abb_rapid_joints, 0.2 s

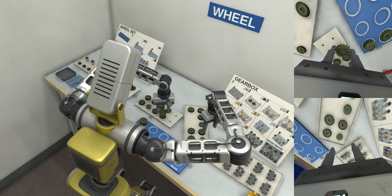R joints 126 68 -123 108 -78 87 -19, 406 -340 121, 0 0 -100, 81 -58 0, 52. L joints 112 -1 -110 84 115 -73 111, 406 -71 95, 1 -1 -100, -55 84 -1, 45. Torso joints 321. Base. Camera -424 -460 1045, 63 37 -68, 51 -86 0
T_ROB_R: MoveAbsJ [125.9,68.0,-123.1,107.8,-77.8,86.7,-18.9], vmax, fine, tool0;
T_ROB_R: g_MoveTo 51.5;
T_ROB_L: MoveAbsJ [111.9,-1.1,-110.3,84.4,114.6,-72.7,111.3], vmax, fine, tool0;
T_ROB_L: g_MoveTo 45.4;
Set_torso [321.4];
Set_base [0.0,0.0,0.0];

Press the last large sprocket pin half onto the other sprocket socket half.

T_ROB_R: MoveAbsJ [125.9,68.0,-123.1,107.8,-77.9,86.7,-18.8], vmax, fine, tool0;
T_ROB_L: MoveAbsJ [114.7,5.1,-110.1,99.5,112.9,-69.8,117.8], vmax, fine, tool0;
T_ROB_L: g_MoveTo 35.5;
Set_base [0.1,0.0,0.0];
